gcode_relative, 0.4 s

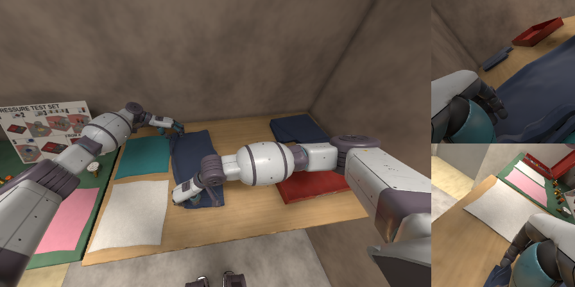R 381 84 36, 0 -1 -100, 0 100 -1, 16, tips 21 33 153, 23 84 155, 9 54 93. L 783 161 43, 0 -32 -95, 1 95 -32, 51, tips 21 -22 153, 30 -93 155, 6 -93 155. Base. Camera 157 -9 696, 64 -7 -77, -12 -99 0

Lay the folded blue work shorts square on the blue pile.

T1 G91 G1 X0.3 Y6.7 Z0.0 A0.0 B0.0 C0.0 S15.8
T2 G91 G1 X0.2 Y10.1 Z-0.2 A4.4 B0.1 C0.0 S50.8
T2 M100 (thumb) 1.4 -0.7 0.0
